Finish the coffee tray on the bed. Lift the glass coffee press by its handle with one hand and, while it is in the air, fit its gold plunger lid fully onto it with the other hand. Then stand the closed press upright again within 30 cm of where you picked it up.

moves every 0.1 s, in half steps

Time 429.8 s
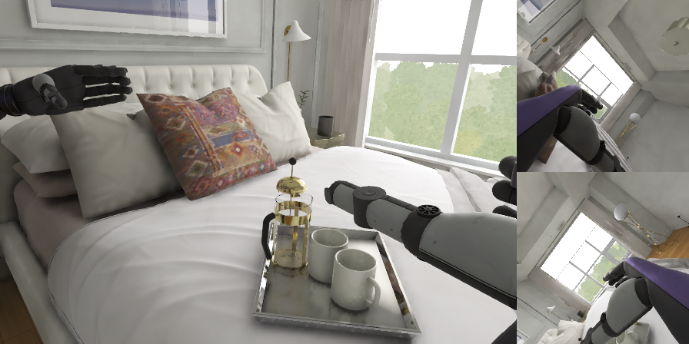C519 R547531335482497598598495518168t526482716i537682718m507683719r478684713l451681680e436618240 L389525491585505448449530419168t526518716i537318718m507317719r478316713l451319680e230612453

R498498499 L498498499
Re507492483
Re506482450
Re506472427
Re504468421
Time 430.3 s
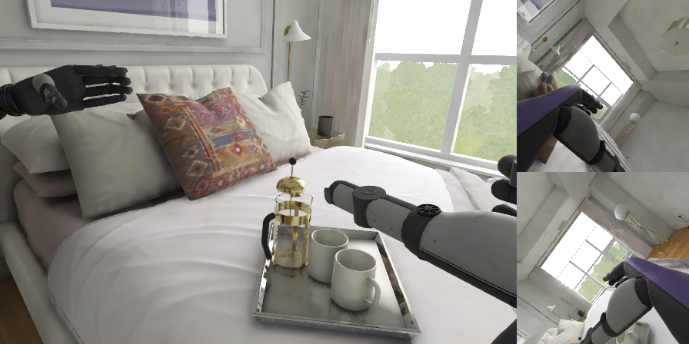C519 R547531335481497598598495519168t526482716i537682718m507683719r478684713l451681680e436615230 L389525491585505448449530419168t526518716i537318718m507317719r478316713l451319680e230612453

Re506464422
Re508460423
Re508456426
Re511452430
Re513448431
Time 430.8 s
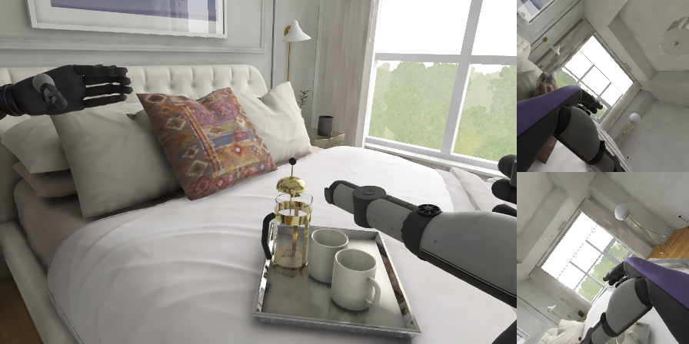C519 R547531335481497598598494519168t526481716i537682718m507683719r478684713l451681680e436604209 L389525491585504448449530419168t526518716i537318718m507317719r478316713l451319680e230612453

R498500496e516446433
Re519444437
Re521440440
R499498497e523438444
Re526436448
